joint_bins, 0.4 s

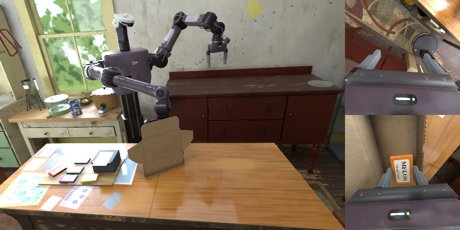R joints 93 -10 -116 49 -73 19 60, 558 30 115, -1 -1 -100, -100 -2 1, 51. L joints 3 143 -9 92 -83 53 90, 367 492 452, 0 0 -100, 0 -100 0, 110. Torso joints 865. Base. Camera 1502 -284 743, -84 33 -42, 40 92 -7

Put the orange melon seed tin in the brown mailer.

115 120 121 112 136 127 123 95 127 128 127 126 129 128 127 255 128 128 128 128
